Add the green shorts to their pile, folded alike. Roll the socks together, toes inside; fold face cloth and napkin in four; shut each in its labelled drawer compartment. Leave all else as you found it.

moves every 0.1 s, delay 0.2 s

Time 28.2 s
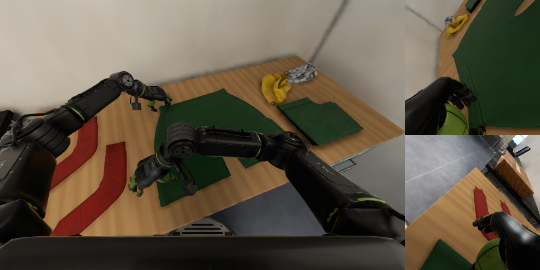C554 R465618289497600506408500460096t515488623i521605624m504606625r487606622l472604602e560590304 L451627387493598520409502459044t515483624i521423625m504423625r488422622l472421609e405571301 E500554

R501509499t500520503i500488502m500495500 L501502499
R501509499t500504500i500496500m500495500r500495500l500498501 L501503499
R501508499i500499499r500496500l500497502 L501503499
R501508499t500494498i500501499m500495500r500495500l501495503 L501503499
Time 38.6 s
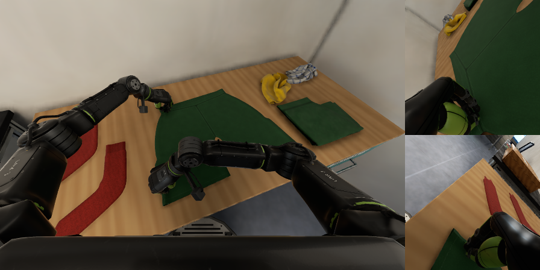C554 R470634291498600507408501461000t513542624i521549625m503551626r488551622l473552610e566596299 L455633389493598520409502459000t515459622i521446625m504446625r488449622l472447609e410574302 E500554

Rt502504499 Lt500498501i500503499
Rm500498500 Lt500497500
Rm500498499 Lt501493498i499504498m500502499
Rt502503499 Lt502487495i499506497m500503498
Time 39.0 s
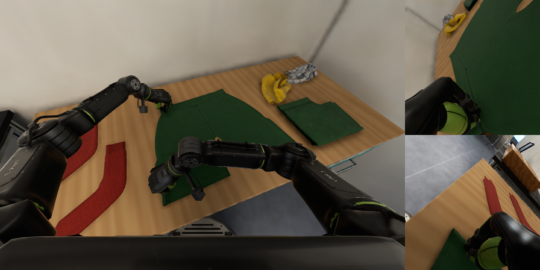C554 R470634291498600507408501461000t512542624i522548625m503551626r488551622l473552610e566596299 L455633389493598519409502459000t514461625i521450626m504449626r488449622l472447609e410575302 E500554

Rt501502499 Lt501495498i500501499m500501499
Lt501497499
Rt501503499 Li500499500
hold
Li500499500
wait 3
R501498499i501504501l500501500 Lt501497498i501496501
R502498500t501500499i501505501m500501499r500502500l500503500 L502498499t501499499i501495501m500498500r500498500l500498500
R503499500499500500500t501494500i502512502m500506500r500506500l499507500 L502498499499500500500t501504500i501491501m500493501r500494500l500494500
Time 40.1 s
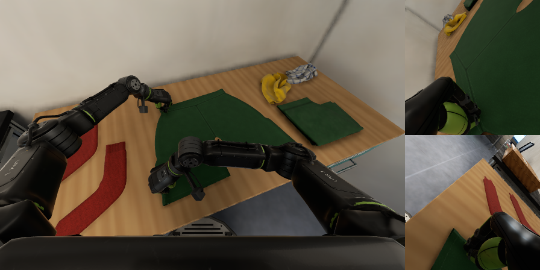C554 R470634291498600507408501461000t512542623i522548625m503550625r488551622l473552610e566596299 L455633389493598520409502459000t513461624i521452625m504450625r488449622l472447609e410575302 E500554

R504499500t501492500i502510501r500506500l500505500 L502498499498500499500t501505501i501490501m500492501r500493500
R505499500t501489501i500514501m501509501r500507500l500508500 L502499499t501508501i500488501m500490501r500492500l501493500
R505500500t501494500i500509500m501505500r500505500 L502499499499500500500t500505500i500493500m500494500r500494500l500494500
R504500500499500500500t501493501i499509500m501508500r500508500l501507500 L503499499498500500500t500506500i499493500m500493500r500493500l500492500
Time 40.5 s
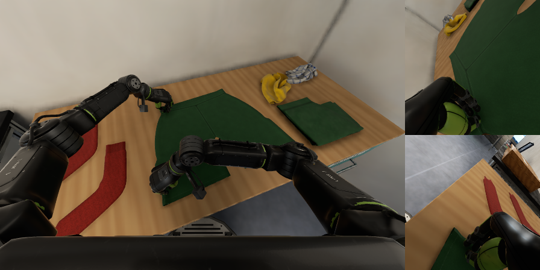C554 R471633291498600506408501461005t513536623i523556627m503556625r488557622l472558610e567596299 L456633389494598518409502459006t514464624i522443626m504444626r488443622l472441609e411574303 E500554

R504499500i499505499m500506500r500507500l500506500 L503498499498500499500i499497499l500495500
R504499501499500500500t501494500i499505499m500507500r500507500l500506500 Lt501505500i499495499m500494500r500494500l500494500
R504499500t501496500i499504499m500505500r500505500l500505500 L502499499499500499500t501504500i500496499l500496500
R504500500499500501500t501495500i499505500m500505500r500505500l500505500 L503499499498500499500t500506500i500494500m500495500r500494500l500494500
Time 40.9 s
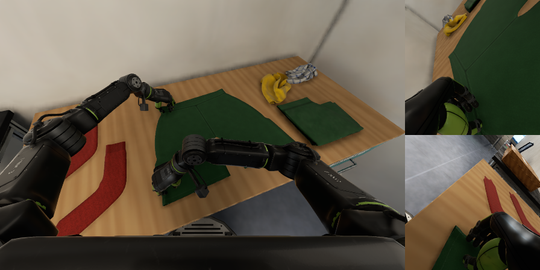C554 R472634291498600505408500461022t514528624i522566626m504564625r488565622l473567610e568596299 L456633389495599515409502459020t514471624i521436626m504436626r488435622l472433609e412574304 E500554

R504500500t501495501i499505500m500506500r500505500l500506500 Lt500505500i500495500m500495500r500495500l500495500
R504500501499500500500r500505500l500505500 L502498499499500499500t500506500i500495500m500495500r500494500l500495500
R503499500t500495500i500505500m500505500r500505500l500505500 L502499499499500499500t500505500i500495500m500495500r500495500l500495500
R503499500t500496500i500504500m500504500r500504500l500504500 L502500499499500499500t500505500i500495500m500495500r500495500l500495500
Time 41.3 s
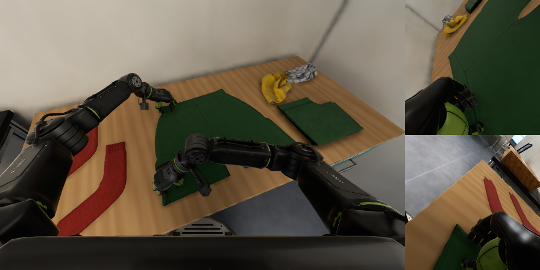C554 R473634292498600503408499461034t515522624i521572626m504571625r488572622l472574610e570596299 L457633389496599513409502459032t515477624i521429625m504429626r488429622l472427609e413574304 E500554

R503499500499500500500t500496500i500504500m500504500r500504500l500504500 L502499498498500500500t500505500i500495500m500495500r500496500l500495500
R503500500t500495500i500504500m500504500r500504500l500505499 L502499498498500500500t500505500i500495500m500495500r500496500l500495500
R503500500t500495500i500504500m500505500r500505500l500505499 L502499499499500499500t500505500i500495500m500495500r500495500l500495500
Rt500495500i500505500m500505500r500505500l500505500 L501499499499500499500t500505500i500496500m500495500r500495500l500496500
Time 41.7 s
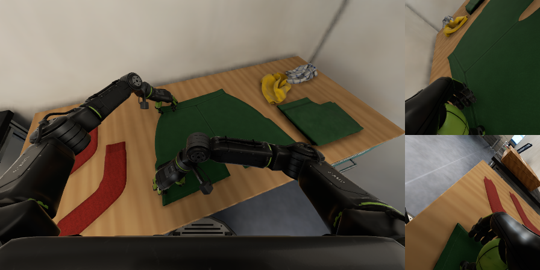C554 R475634292498600502408499461044t515517625i521577626m504576625r488577622l472579610e571595299 L458633389497599511409502459045t515483624i521423625m504423626r488423622l472421609e415574305 E500554

R502499500499500500500t500496500i500504500m500504500r500504500l500504500 L501499499499500499500t500505500i500496500m500496500r500495500l500496500
R502500500t500495500i500505500m500505500r500505500l500504500 L501499500499500499500t500505500i500496500m500496500r500495500l501498500
R502500500499500500500t500495500i500505500m500505500r500505500l500504500 L501499499498500500500t500505500i500495500m500496500r500496500l500496500
R502500499t500495500i500505500m500505500r500505500l500504500 L502499499498500500500t500505500i500495500m500495500r500495500l500495500
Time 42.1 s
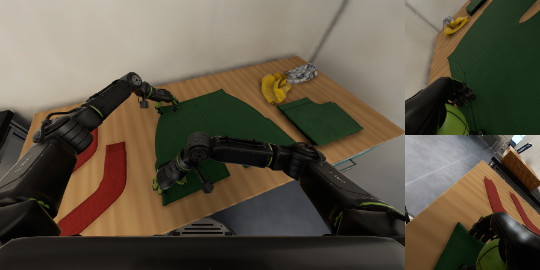C554 R475634293498600501408499461055t515512625i521582626m504582625r488583622l472585609e571595299 L458633389499600509409503459056t515489624i521418625m504418626r488417622l472415609e416574306 E500554

R502500499t500495500i500505500m500505500r500505500l500504499 L501499499499500499500t500504500i500496500m500495500r500496500l500495499
R502502499m500503500r500503500 L501501499t500503500i500497500r500497500
R501504499499500500500 L500503498499500500500
R501506499l501500500 L501505498r500499500
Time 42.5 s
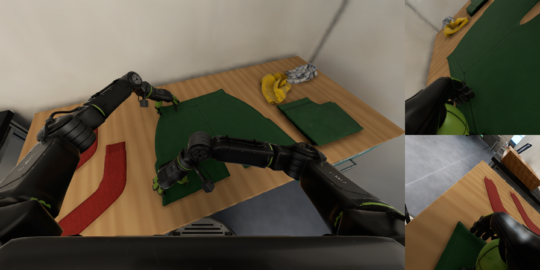C554 R476635293498600500408498461068t515506625i521588626m504588625r488589622l472590609e572595298 L458634389500600507409503459067t514494624i521412625m504412626r488411622l473410609e418574306 E500554

R500507499l501498501 L501506499
R501507500l501499501 L501506499
R501505499l500501500 L501504499
R501504499 L500503498
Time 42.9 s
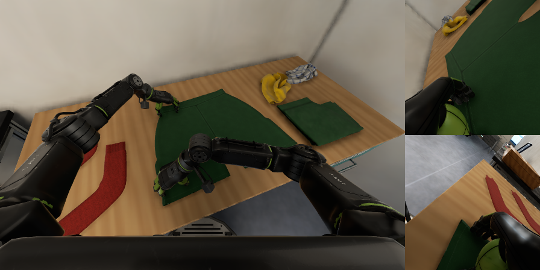C554 R476637292498600499408498461070t515504625i521589626m504589625r488590622l473591608e572597298 L458636389500600506409503459069t514495624i521411625m504411626r488410622l473411609e420575307 E500554

R501503499 L500502498
hold
L501500499
Lt501501500
